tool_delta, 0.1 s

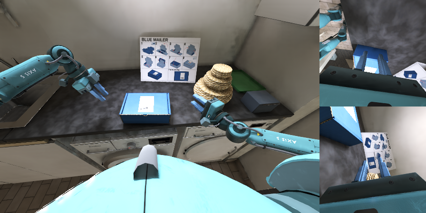R 167 349 368, -48 8 87, 2 -99 10, 31. L -276 348 395, 38 93 1, 0 -2 100, 31. Base. Head -5 47. Camera 479, 0 73 68, 100 0 0

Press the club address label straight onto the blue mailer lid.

done
